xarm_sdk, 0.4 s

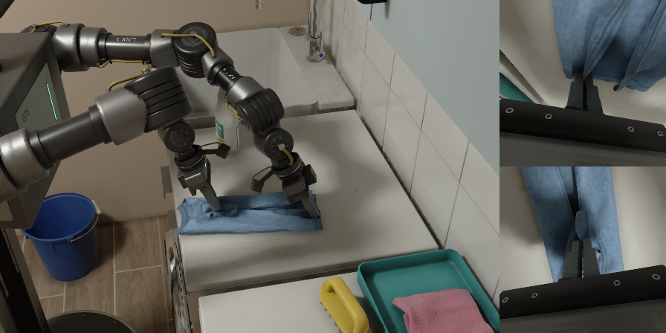R 483 30 39, 37 -10 -92, 8 -99 14, 4. L 715 15 30, 45 -11 -89, 4 99 -10, 3. Base. Camera 613 -1078 995, -3 80 -61, 100 2 -3
right.set_servo_cartesian([483.0, 30.1, 38.7, 171.7, -21.0, 7.7])
right.set_gripper_position(32)
left.set_servo_cartesian([715.4, 14.9, 29.5, -173.3, 27.0, -179.1])
left.set_gripper_position(19)
base.move(0.0, 0.0, 0.0)

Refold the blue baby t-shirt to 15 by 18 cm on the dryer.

right.set_servo_cartesian([483.8, 18.2, 37.1, 171.7, -21.0, 7.7])
right.set_gripper_position(125)
left.set_servo_cartesian([716.2, 13.0, 28.4, -173.3, 27.0, -179.0])
left.set_gripper_position(127)
